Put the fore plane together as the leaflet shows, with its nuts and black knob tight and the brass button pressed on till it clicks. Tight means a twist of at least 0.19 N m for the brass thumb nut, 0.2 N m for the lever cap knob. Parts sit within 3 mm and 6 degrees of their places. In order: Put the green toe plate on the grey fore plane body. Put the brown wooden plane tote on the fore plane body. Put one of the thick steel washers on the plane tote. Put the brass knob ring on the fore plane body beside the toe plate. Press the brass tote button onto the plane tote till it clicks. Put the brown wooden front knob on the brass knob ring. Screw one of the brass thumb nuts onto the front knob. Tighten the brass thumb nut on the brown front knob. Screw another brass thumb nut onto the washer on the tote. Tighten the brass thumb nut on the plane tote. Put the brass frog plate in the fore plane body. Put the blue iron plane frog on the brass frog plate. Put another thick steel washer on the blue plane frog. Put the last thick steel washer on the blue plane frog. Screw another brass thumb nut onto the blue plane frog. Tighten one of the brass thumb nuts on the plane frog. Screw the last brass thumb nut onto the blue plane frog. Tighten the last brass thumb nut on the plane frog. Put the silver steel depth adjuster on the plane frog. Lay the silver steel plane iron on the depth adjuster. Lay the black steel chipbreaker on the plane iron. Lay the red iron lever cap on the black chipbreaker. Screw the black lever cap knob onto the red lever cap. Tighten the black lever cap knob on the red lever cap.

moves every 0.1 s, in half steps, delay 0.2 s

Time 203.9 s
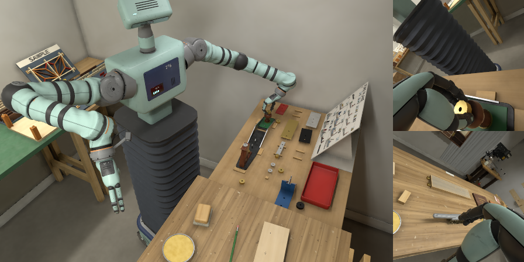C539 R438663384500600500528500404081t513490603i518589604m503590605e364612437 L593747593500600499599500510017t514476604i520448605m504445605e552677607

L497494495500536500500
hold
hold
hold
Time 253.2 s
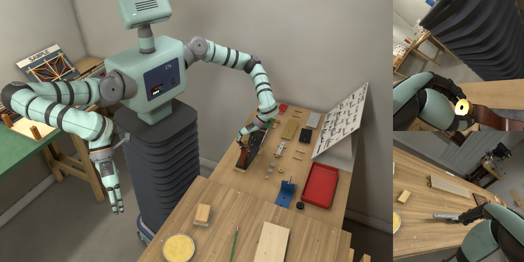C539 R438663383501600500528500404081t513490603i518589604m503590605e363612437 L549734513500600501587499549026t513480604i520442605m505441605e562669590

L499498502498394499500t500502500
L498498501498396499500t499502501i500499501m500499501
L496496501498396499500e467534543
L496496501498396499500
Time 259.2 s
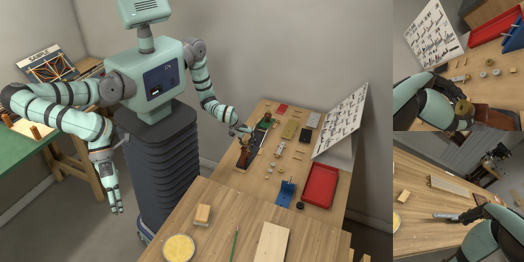C539 R438664383501600500528500404081t513490603i518589604m503590605e364612437 L549733512500600499403500478022t513478605i520444606m506442606e508716575

L498498506500602500500t501485496i499506498m499506498
L500498508502608501500t501483495i499507498m499507497
L500498506501608502500
L501498504501608502500t498484495i499509497m500508497
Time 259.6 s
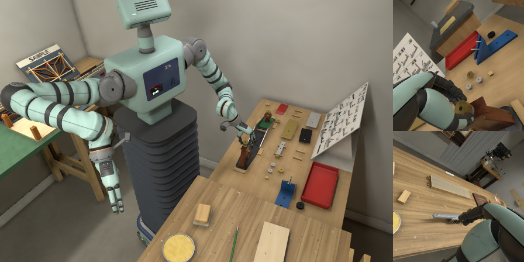C539 R438663384501600500528500404081t513490603i518589604m503590605e363612437 L549734513501600500414501551018t516475604i520445605m505444605e536700596

L501498504501608502500
L501498504499608502500
L501498504499606502500i499508498
L503498503499604502500
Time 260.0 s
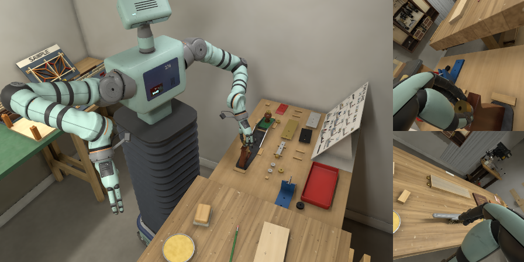C539 R438664383501600500528500404081t513490603i518589604m503590605e363612437 L548734513500600501469499595017t513475604i520446605m505444605e553676607

L503498503499600502500
L506498502499596502500
L504498499499600502500
L502496499499606502500
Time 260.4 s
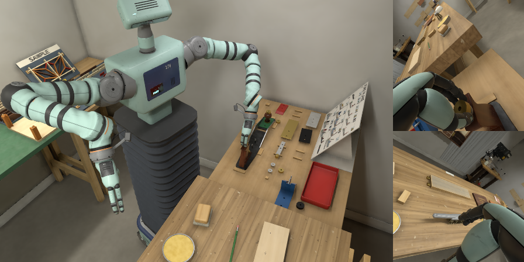C539 R438664383501600500528500404081t513490603i518589604m503590605e363612437 L549734513500600501551499586018t514475604i520446605m505444605e562661600

L502496499499608502500
L501498498499608502500
L499496498500610500500
L497496497500610500500t499485495
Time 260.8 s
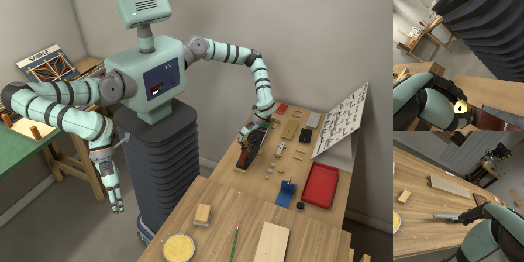C539 R438663384500600500528500404081t513490603i518589604m503590605e363612437 L549734514500600500595500532017t514475604i520446605m505444605e564665585

L497496497500580500500t499493498i499504499m500504499
Lt499500500i500499500m500499500
L496498499500480500500t500501500
L496498499500430500500t499501500i500498500m500498500
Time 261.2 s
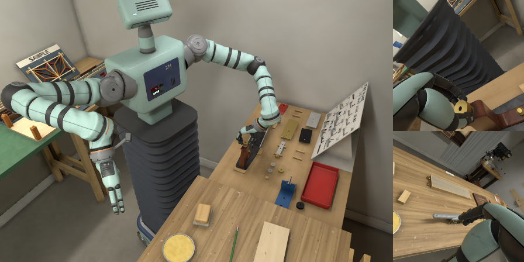C539 R438664383500600500528500404081t513490603i518589604m503590605e363612437 L549734513500600500598500481020t515477605i520445605m505444605e565665573

L498498501500404500500t499501500i500498500m500497500e498494574
L499498502500396500500t500502500i500497500m500496500
L499498502500396500500t500504500i500494500
L499498502498396499500i500496500
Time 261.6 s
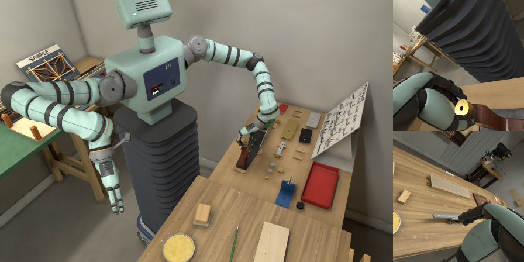C539 R438663383501600500528500404081t513490603i518589604m503590605e363612437 L549734513500600501586499551026t513480605i520443605m505440605e564664587

L499498504499398498500
L497498503498404499500t499501500
L494498500498408501500e477524543
L494498500498402499500
